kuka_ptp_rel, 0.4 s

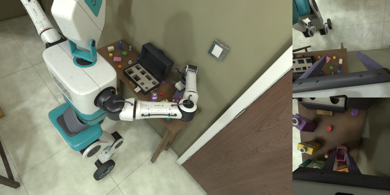R joints 96 47 -103 82 -85 83 -51, 531 -307 41, 0 0 -100, 100 -8 0, 39. L joints 2 122 16 109 126 -94 25, 341 389 262, 0 0 -100, 0 100 0, 128. Torso joints 291. Base. Camera -204 -559 980, 48 33 -81, 71 -69 14

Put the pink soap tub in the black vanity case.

R: PTP_REL {A1 4.73, A2 -1.25, A3 1.58, A4 2.90, A5 2.53, A6 4.95, A7 4.09}
R: GRIP(28.9)
L: PTP_REL {A1 -0.05, A2 -0.01, A3 -0.01, A4 -0.02, A5 -0.03, A6 0.03, A7 -0.02}
